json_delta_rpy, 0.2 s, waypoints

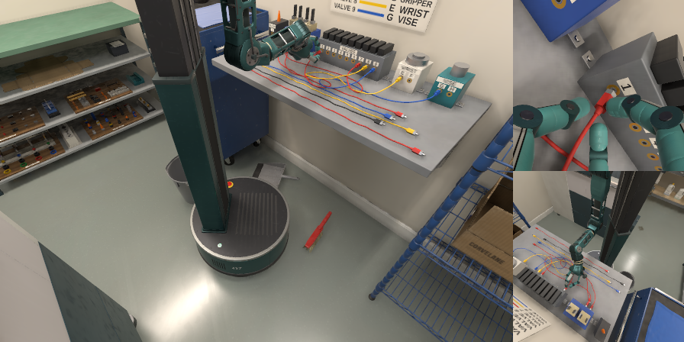R 349 361 927, 63 61 -47, 77 -46 44, 20, tips 0 -18 152, 15 9 152, -16 9 152. Base. Camera 162 -794 1391, -5 69 -72, 100 4 -3

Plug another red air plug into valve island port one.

{"arm": {"position": {"x": 0.5, "y": 0.3, "z": -3.4}, "rotation": {"roll": 0.1, "pitch": 0.0, "yaw": -0.1}, "thumb": {"thumb_x": 0.0, "thumb_y": -0.1, "thumb_z": -0.1}, "index": {"index_x": -0.2, "index_y": -0.3, "index_z": 0.0}, "middle": {"middle_x": 0.3, "middle_y": -0.2, "middle_z": 0.3}}, "base": {"forward": -0.2, "left": 0.0, "turn_left": 0.0}}
